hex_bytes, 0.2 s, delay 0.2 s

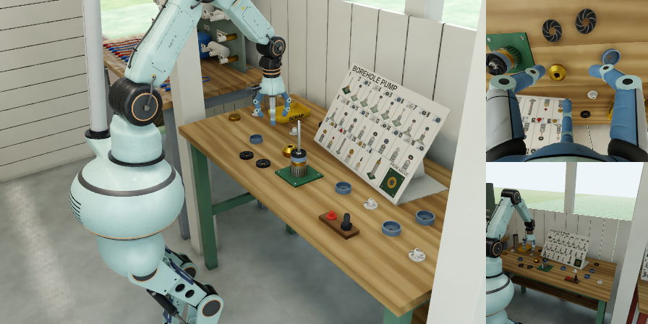R 65 723 1620, 0 100 0, 3 0 100, 77, tips 0 -46 146, 40 23 146, -40 23 146. Base. Camera 880, -3 49 87, 100 6 0

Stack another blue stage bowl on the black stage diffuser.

8E59BC95380080080074C800800800800800800800800800800800800
